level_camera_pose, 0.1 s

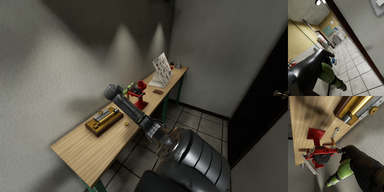R -103 389 669, 52 0 85, -55 76 34, 72, tips 15 -12 123, 14 106 123, 6 43 74, -10 40 66, -21 39 60. L -608 270 -123, -40 89 22, 77 46 -44, 72, tips 15 13 123, 15 -106 124, 6 -43 74, -10 -40 66, -22 -39 59. Base. Head -60 34. Camera 613, 0 56 83, 100 0 0
R474597417552500585445576534072t500500500i500500500m500500500r500500500l500500500 L348568219460589522577546456072t500500500i500500500m500500500r500500500l500500500 B500500500 E500500

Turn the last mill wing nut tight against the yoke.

R476600416553500585445576534072i502498501 L348567219460589523577546456072i500499500m500500499
